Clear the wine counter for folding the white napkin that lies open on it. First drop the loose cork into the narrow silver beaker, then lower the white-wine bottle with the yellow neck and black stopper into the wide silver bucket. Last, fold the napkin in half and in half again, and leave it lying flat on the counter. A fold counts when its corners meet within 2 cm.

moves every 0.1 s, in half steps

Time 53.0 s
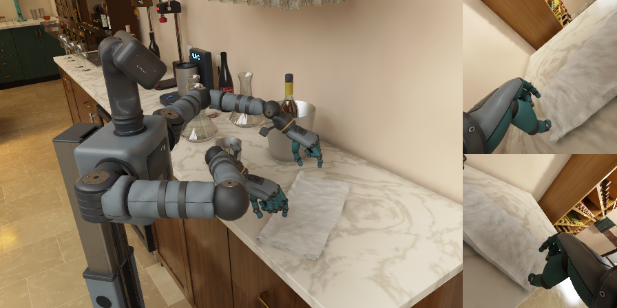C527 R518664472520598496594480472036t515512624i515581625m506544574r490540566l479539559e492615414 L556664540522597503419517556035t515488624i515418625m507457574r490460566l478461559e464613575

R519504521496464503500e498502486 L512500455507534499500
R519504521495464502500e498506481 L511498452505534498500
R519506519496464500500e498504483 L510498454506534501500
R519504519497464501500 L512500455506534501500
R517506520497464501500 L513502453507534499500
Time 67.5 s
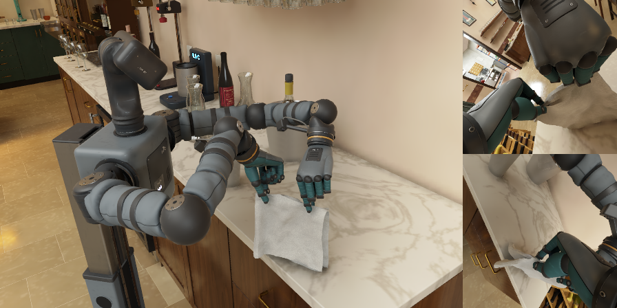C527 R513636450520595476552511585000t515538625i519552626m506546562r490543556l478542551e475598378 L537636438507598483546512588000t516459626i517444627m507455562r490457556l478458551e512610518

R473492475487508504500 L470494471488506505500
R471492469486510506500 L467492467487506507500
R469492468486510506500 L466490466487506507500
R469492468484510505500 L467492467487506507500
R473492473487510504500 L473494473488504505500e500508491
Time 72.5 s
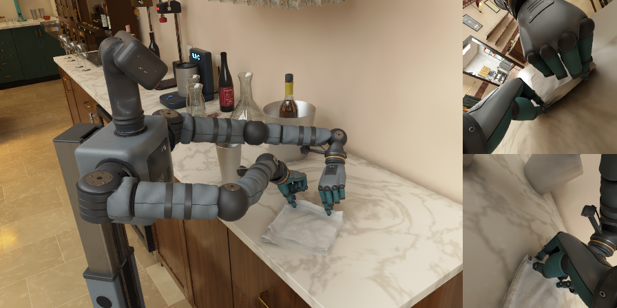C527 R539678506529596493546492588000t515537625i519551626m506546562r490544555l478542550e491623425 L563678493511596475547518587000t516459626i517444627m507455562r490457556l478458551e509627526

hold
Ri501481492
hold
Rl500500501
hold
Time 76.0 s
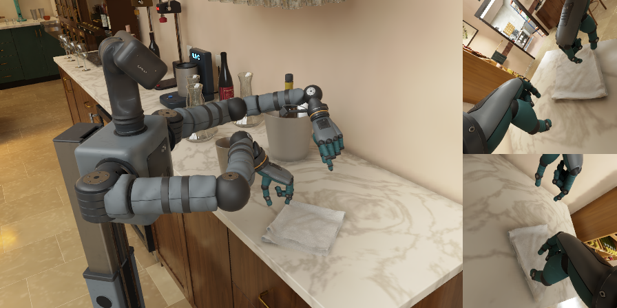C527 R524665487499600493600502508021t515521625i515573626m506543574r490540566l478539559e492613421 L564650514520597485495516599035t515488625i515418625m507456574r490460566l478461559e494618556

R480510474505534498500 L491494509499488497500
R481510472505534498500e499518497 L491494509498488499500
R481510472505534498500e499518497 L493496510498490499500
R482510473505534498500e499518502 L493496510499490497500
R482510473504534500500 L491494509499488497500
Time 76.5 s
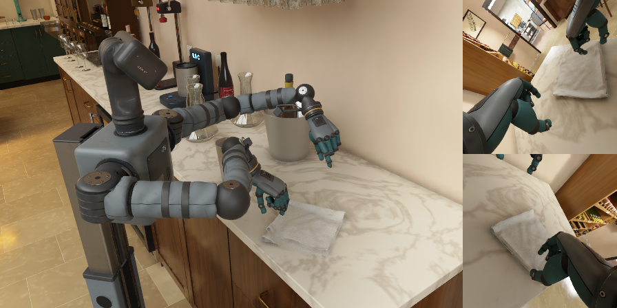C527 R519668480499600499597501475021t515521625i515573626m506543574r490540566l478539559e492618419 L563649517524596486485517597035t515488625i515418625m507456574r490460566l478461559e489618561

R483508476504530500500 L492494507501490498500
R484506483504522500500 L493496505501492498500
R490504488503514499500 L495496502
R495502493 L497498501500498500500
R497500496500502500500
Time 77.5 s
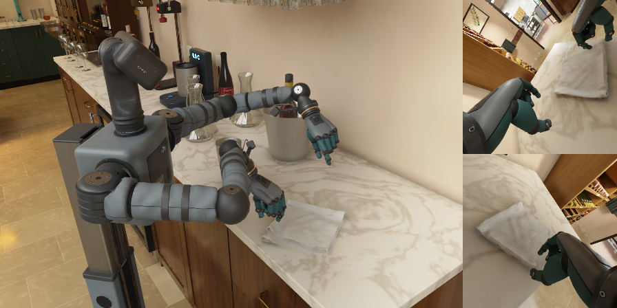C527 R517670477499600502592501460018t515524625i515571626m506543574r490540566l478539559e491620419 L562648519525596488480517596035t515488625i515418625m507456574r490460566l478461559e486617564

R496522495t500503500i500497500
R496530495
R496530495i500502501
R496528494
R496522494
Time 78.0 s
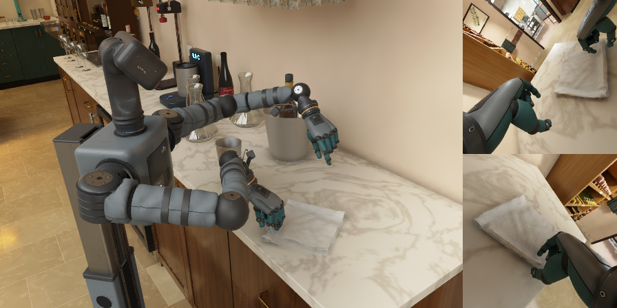C527 R517678476499600502592502460015t515525625i516569626m506543574r490540566l478539559e491623418 L562648519525596488480517596035t515488625i515418625m507456574r490460566l478461559e486617564

R497512496
hold
hold
R496500498t500504500i499496500
Rt500507500i500493500
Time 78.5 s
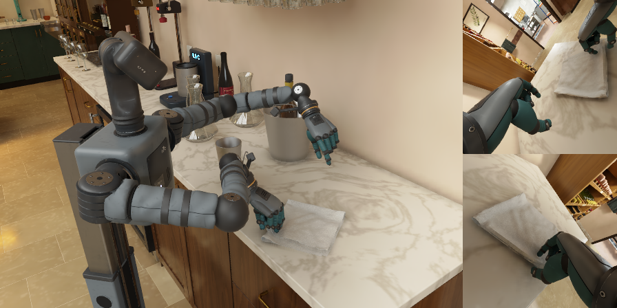C527 R517679476499600502592501460012t515527625i515567626m506543574r490540566l478539559e491624418 L562648519525596488480517596035t515488625i515418625m507456574r490460566l478461559e486617564

Ri500493500
Rt500506500i501492500
Rt500505500i501493500
Rt500505500i501492500
Rt500506499i501493499
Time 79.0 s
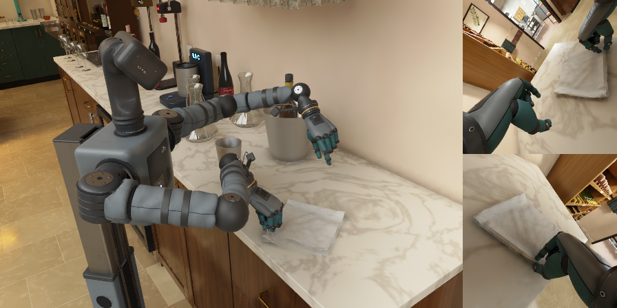C527 R517679476499600502592502460000t515536625i516555626m506543574r490540566l478539559e491624418 L562648519525596488480517596035t515488625i515418625m507456574r490460566l478461559e486617564

Rt500506499i501492498
Rt500505500i501494498
Rt500505500
Rt500507500
Rt501509497i501493498
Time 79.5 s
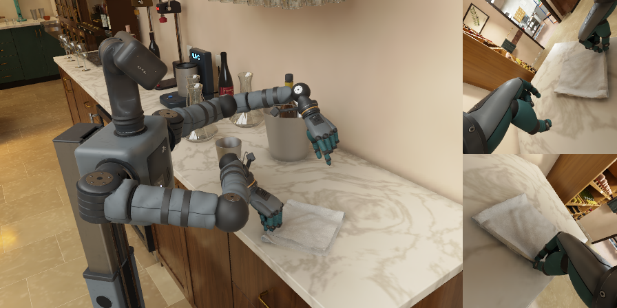C527 R517679476499600502592501460000t515539626i517553626m506543574r490540566l478539559e491624418 L562648519525596488480517596035t515488625i515418625m507456574r490460566l478461559e486617564

Rt502522490i503479491m500500498r500501498l501500498
Rt504534482i506467482m500500497r500500497
Rt505538480i507465479m500500497r500500497l501500497
Rm500500497r500500497
Rm500500497r500500497l501500498
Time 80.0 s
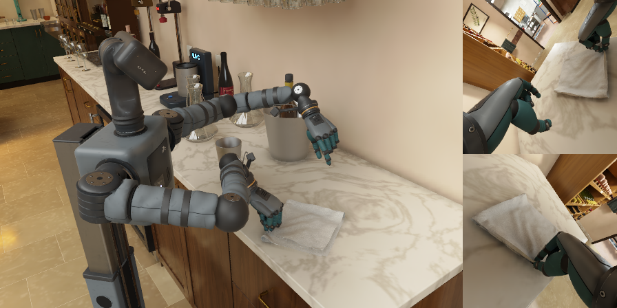C527 R517679476499600502592501460000t514540625i517551625m506543570r490540562l479539556e491624418 L562648519525596488480517596035t515488625i515418625m507456574r490460566l478461559e486617564

Rm500500497r500500497l500500498
Rm500500497r500500497l500500498
R496498498m500500497r500500497l500500498
R496494495m500500497l500501498
R496490491r499501498
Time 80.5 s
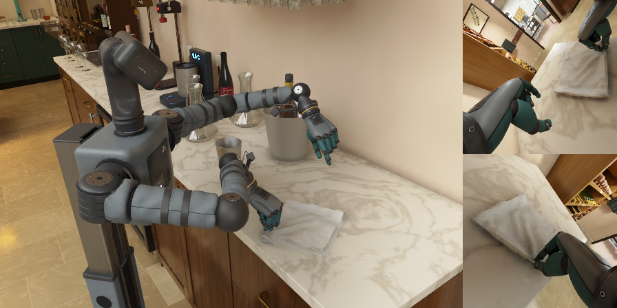C527 R516678475499600502592501460000t513540625i517551625m506543565r491540558l479540552e491624417 L562648519525596488480517596035t515488625i515418625m507456574r490460566l478461559e486617564

R495490488m500501498l500501499
R493492487r500501499l500501499
R493496487m500501499r500502499
R493500487m500501499l500501499
R492502485
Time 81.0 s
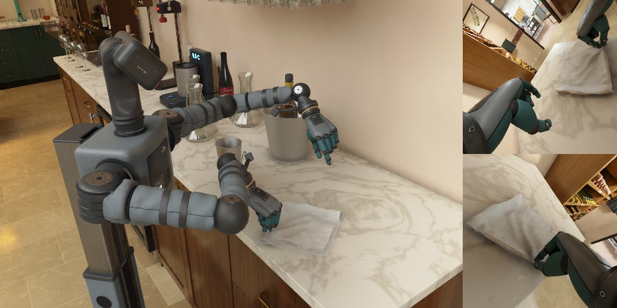C527 R516677472499600502592501460000t513540625i517551625m506545563r490542556l478541551e491623414 L562648519525596488480517596035t515488625i515418625m507456574r490460566l478461559e486617564

R493502487r500501499
R496500491
hold
hold
hold
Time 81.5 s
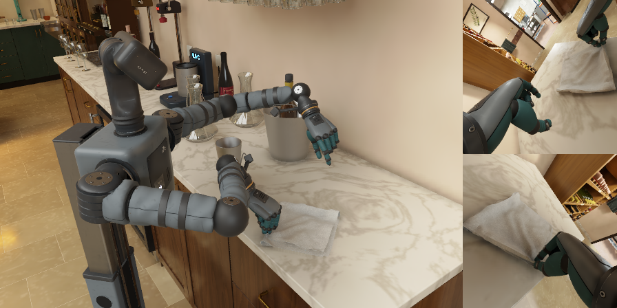C527 R515677471499600502592501460000t513540625i517551625m506545562r490543556l478542551e491623413 L562648519525596488480517596035t515488625i515418625m507456574r490460566l478461559e486617564

L491500482499506502500
R496500500499500497500 L483504462497512505500e515498488
R496500500497500492500e500504509 L474506437497518510500
R494498499497500489500 L467508420498524512500
R495498497497500489500 L462510408496528516500
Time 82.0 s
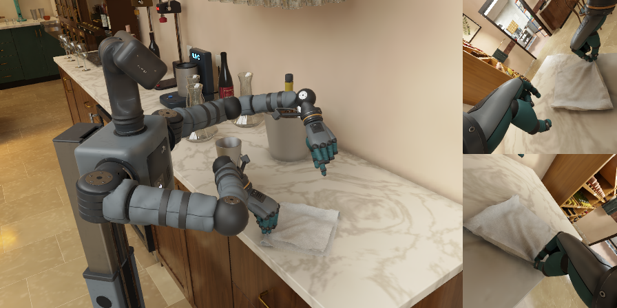C527 R515677471504600500592496460000t513540625i517551625m506545562r490543556l478542551e491624414 L557650506516597483492518598035t515488625i515418625m507456574r490460566l478461559e490618560

R496498498496500491500 L461512406496530516500
R496500500496500491500e499510511 L458514406498528517500
R496500500496502491500 L456518407499526520500
R496500500496500491500e498516508 L452522410501524521500e536510447
R496500498497500492500 L450528414502520521500e531510448
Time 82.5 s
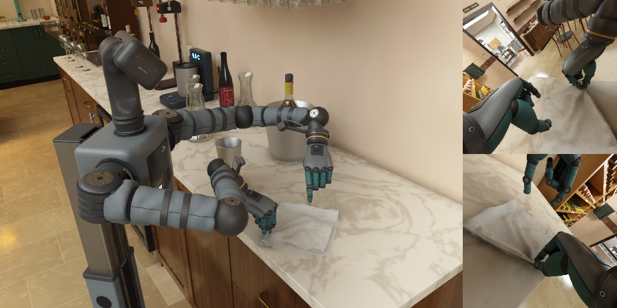C527 R515677471513599496591486461000t513540625i517551625m506545562r490543556l478542551e490626416 L544656478491598481515520597035t515488625i515418625m507456574r490460566l478461559e501621547

R494500499498500495500 L446534416506516523500
L442540421510512525500
R498498499499500497500 L438546428513508527500
R498498499 L438548432515504528500
L440548438516504526500
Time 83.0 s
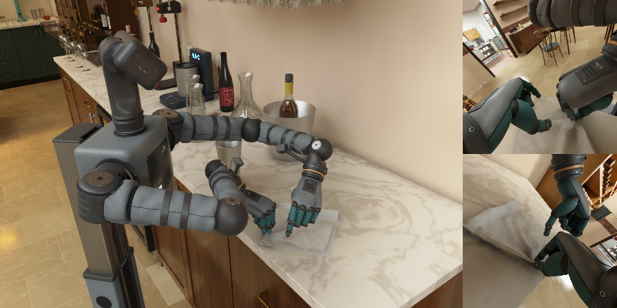C527 R515677471516599495590484461000t513540625i517551625m506545562r490543556l478542551e490626417 L527668458465593494520514597035t515488625i515418625m507456574r490460566l478461559e507627533

L443544444515504523500
L455534457511502517500e509512457
L470522471507500513500
L485510486
hold
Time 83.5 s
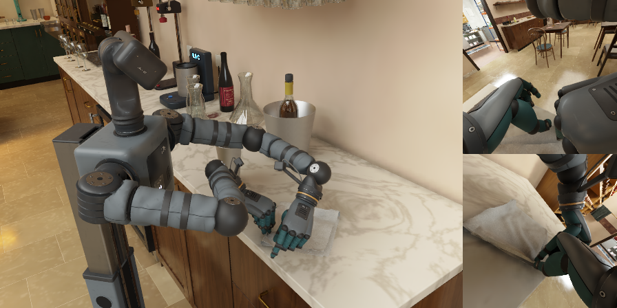C527 R515677471516599495590484461000t513540625i517551625m506545562r490543556l478542551e490626418 L519674450453588502520509598035t515488625i515418625m507456574r490460566l478461559e508630524

L498498499500500500500
L498498499
hold
hold
hold
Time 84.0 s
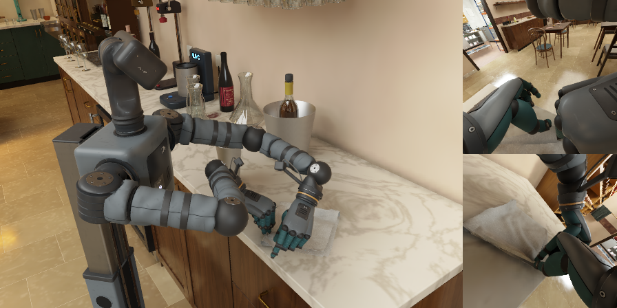C527 R515677471516599495590484461000t513540625i517550625m506545562r490543556l478542551e490626418 L519674450453588502520509598035t515488625i515418625m507456574r490460566l478461559e509630523

L493508505
L489518508
L488520510
L489520508
L492518503
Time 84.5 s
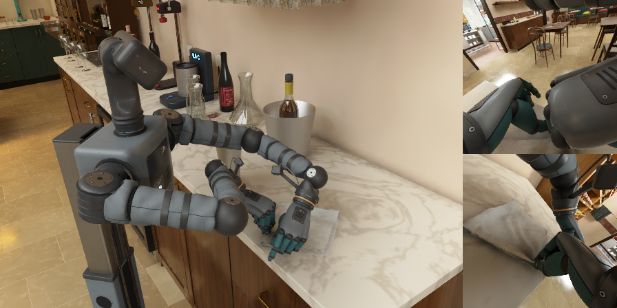C527 R515677471516599495590484461000t513540625i517550625m506545562r490543556l478542551e490626418 L517679452453588502520509598035t515488625i515418625m507456574r490460566l478461559e507633526

L496514500
hold
hold
Lt498500500
hold
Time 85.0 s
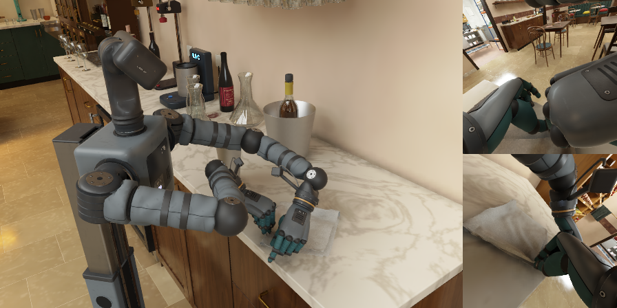C527 R515677471516599495590484461000t513540625i517550625m506545562r490543556l478542551e490626417 L517680452453588502520509598035t516487625i515418625m507456574r490460566l478461559e507633526

hold
R495498493 L494504499
R491498486 Lt497501499
R490500484
R492500485e497510485
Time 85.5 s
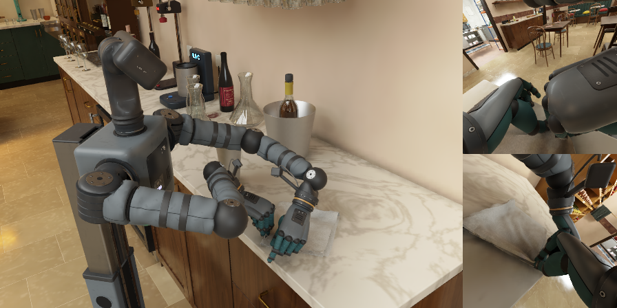C527 R514677469516599495590484461000t513540625i517550625m506545562r490543556l478542551e490626416 L517680452453588502520508598035t516488624i515418625m507456574r490460566l478461559e507633526

R492498485e497508485
R491500486
R493500492
Lt497500501
hold
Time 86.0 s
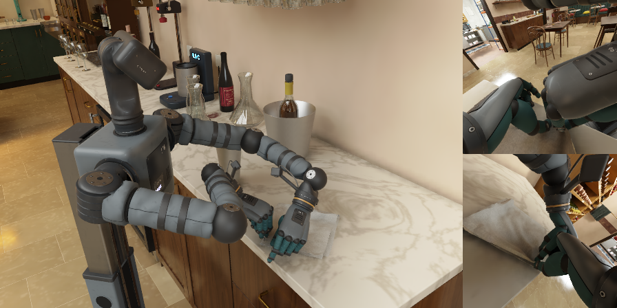C527 R512677466516599495590483461000t513540625i517550625m506545562r490543556l478542551e490627413 L517680452453588502520509598036t515488624i515418625m507456574r490460566l478461559e507633526

hold
R500500500 Lt497500500
R504502502
R505504503
R505502503
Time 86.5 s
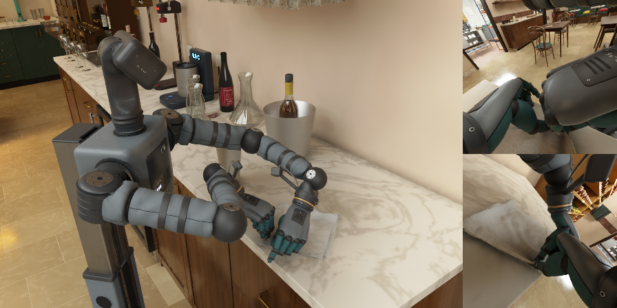C527 R514678467516599495590484461000t513540625i517551625m506545562r490543556l478542551e490627414 L517680452453588502520508598035t515488625i515418625m507456574r490460566l478461559e507633526

hold
hold
hold
R496500498t506533483i506471483m500500501r500500501l500500501 L499498497
Rt503514493i502490494m500499505r500499504l500500503 L500492496
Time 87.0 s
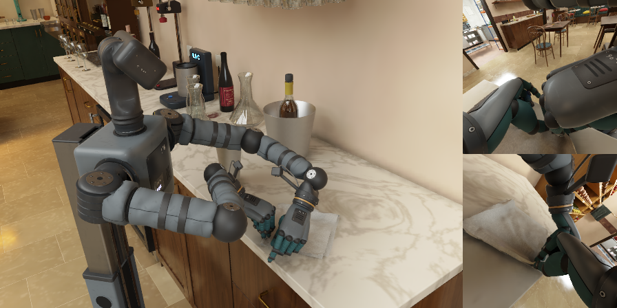C527 R514678467516599495590484461000t513540625i517551625m506545563r490543556l478542551e490627414 L517680452453588502520508598035t514488624i515418625m507456574r490460566l478461559e507633525

Rt502490499i499513500m500501507r500498508l501498506 L503484490t497500500
R496498500t502482500i498521500m500499509r500499505l501498506 L509478487t501500500
R496496500t502479500i498523500 L521476481t502500500
R496494500t500488500i499512500m500499504r500500502l500499503 L530476477
R496492500t500497500l500500502 L534476477
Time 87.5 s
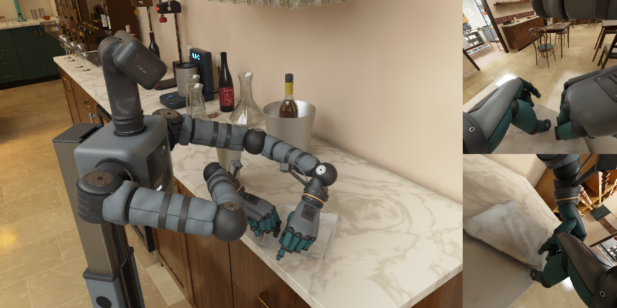C527 R514677467516599495590483461023t515520624i515573625m506544574r490541564l479539559e490627414 L523674448453588501520509598035t514488624i515418625m507456574r490460566l478461559e509631519

R496490500i500499501r500500502l500500501 L536474483501498498500t501500500
R496484500r500500502 L539468498501496494500
R496476498 L545460512502496492500
R499470497r500499501 L550456526501494489500
R503468495501500503500 L551454537502492488500
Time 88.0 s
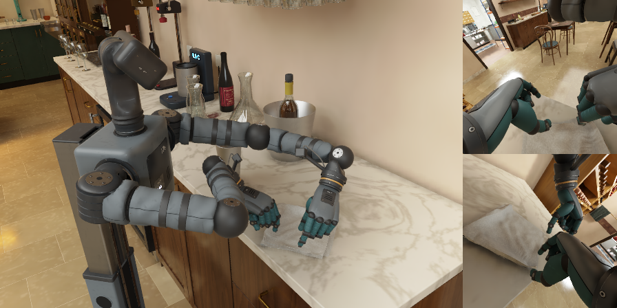C527 R514671467515599495591484461022t515521624i515573626m506544574r490540566l479539559e490624414 L537664450459591500516507598035t515488624i515418625m507456574r490460566l478461559e511624513

R513474489502502505500e503472481 L551456549503490486500
R523482481504502506500e501462471 L549456557503488486500e503462520
R534490473506502510500e499456463 L547458567502488483500e499466533
R542496466506502514500e495466457 L543460574503488481500e496472538
R548502464506502514500 L538464578503488481500e495474540
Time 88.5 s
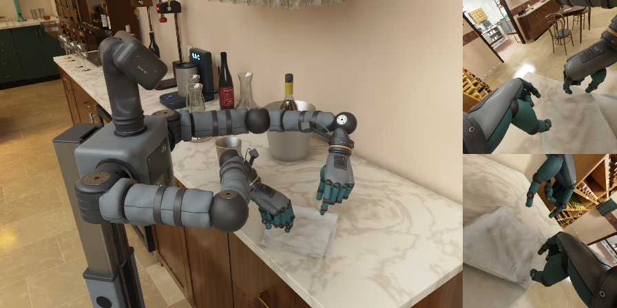C527 R521668462507600498591493459022t515521624i515573626m506544574r490540566l479539559e490615406 L550654466472596499507503600035t515488624i515418625m507456574r490460566l478461559e511615522

R549504462508502515500 L537466580503486481500
R550508460508502515500 L536470584503486481500
R551510461508502515500 L528474584504486479500
R552512464508502515500 L522482583504486479500
R549514467506502514500 L518492579503486481500
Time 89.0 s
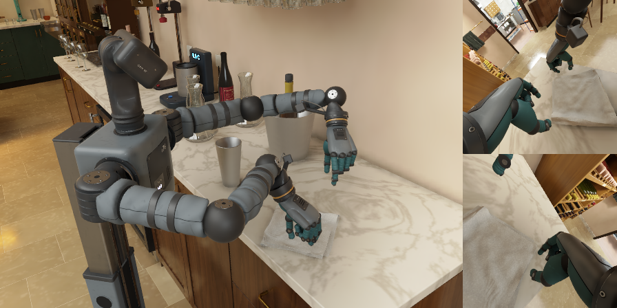C527 R537671451489599506590512457022t515521624i515573626m506544574r490540566l479539559e488615399 L562646492492600499492501600035t515488624i515418625m507456574r490460566l478461559e507611537

R536510474505502512500 L512496560503490486500
R521506481 L506494537502494492500
R508502488502500501500 L502494514
L497496501501500498500
L495498497501500498500
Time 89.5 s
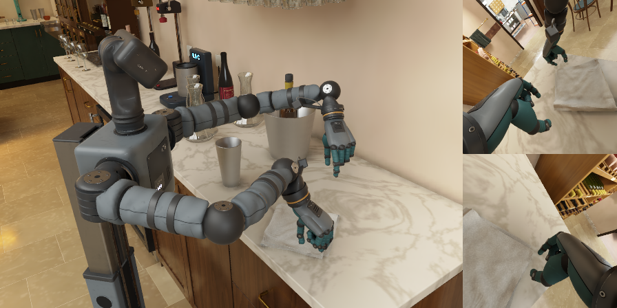C527 R542672448485599508589517457022t515521624i515573626m506544574r490540566l479539559e488616398 L564646499498600499488500599035t515488624i515418625m507456574r490460566l478461559e504610543

hold
hold
L496500498
hold
R495506502
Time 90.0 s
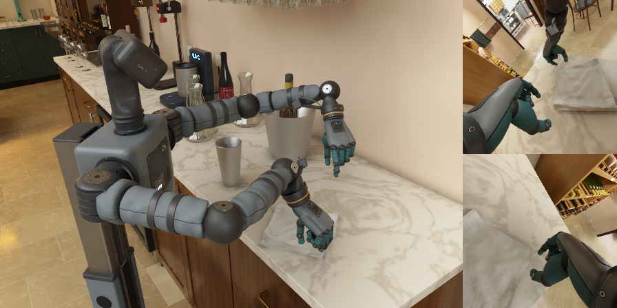C527 R542673448485599508589517457022t515521624i515573626m506544574r490540566l479539559e488616398 L564646500498600500488500599035t515488624i515418625m507456574r490460566l478461559e504611543

R491516509
R489522512
R492520512500500500500
R495518506
R495516502
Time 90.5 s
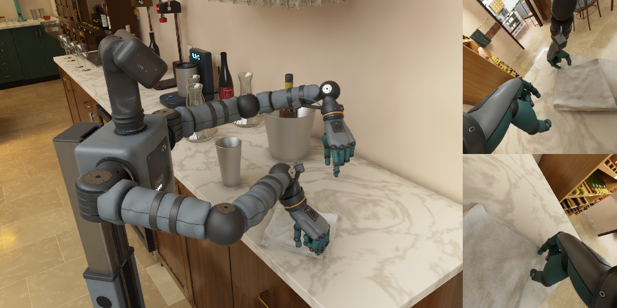C527 R540678451485599508589517457022t515521624i515573626m506544574r490540566l479539559e489618400 L564646500498600500488500599035t515488624i515418625m507456574r490460566l478461559e504611543

R499512497
R504506497
R504500497
R505500498i500501500
R508500497
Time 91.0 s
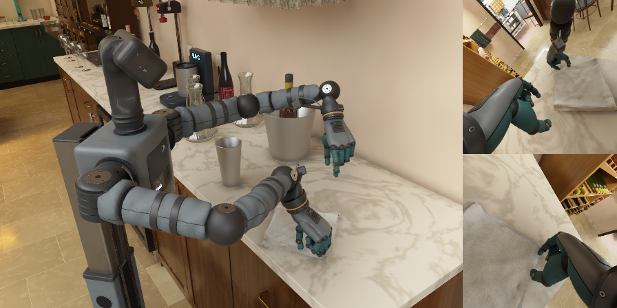C527 R542679451485599508589517457021t515521624i515571625m506544574r490540566l479539559e489619401 L564646500498600500488500599035t515488624i515418625m507456574r490460566l478461559e504611543

R506500496
R504500497
Ri500502500
hold
Ri499503500
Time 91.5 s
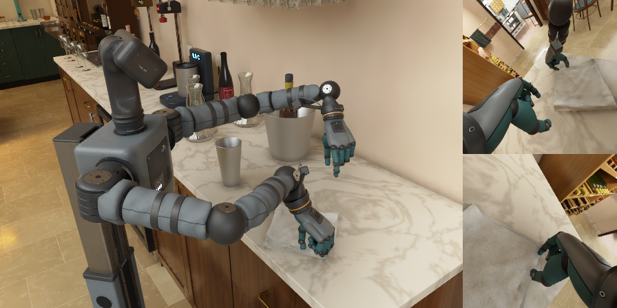C527 R543679451485599508589517457021t515521624i515572625m506544574r490540566l479539559e489619402 L564646500498600500488500599035t515488624i515418625m507456574r490460566l478461559e504611543

hold
L495504493502502501500
L495516484503508499500
L497532471505516498500
L497546458510522498500e520508456
